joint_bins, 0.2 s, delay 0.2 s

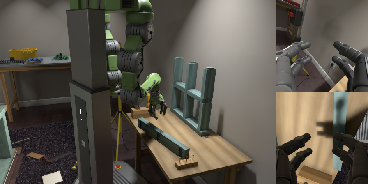R joints -26 -39 31 105 137 109 -1, 321 -116 150, 18 -6 -98, -97 14 -19, 46, tips 18 -30 146, 18 31 147, -18 31 147, -18 -31 146. L joints 82 -51 27 82 -93 71 144, 316 376 213, 90 43 -6, 42 -84 33, 46, tips 18 31 147, 18 -31 146, -18 -31 146, -18 31 147. Torso joints 689. Base. Camera -623 -1039 743, 60 73 -31, 77 -64 1

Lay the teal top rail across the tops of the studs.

134 131 122 120 137 122 124 93 128 128 128 128 128 128 128 128 128 128 128 128 128 128 128 128 128 128 128 94 128 128 128 128 128 128 128 128 128 128 128 128 128 128 128 128
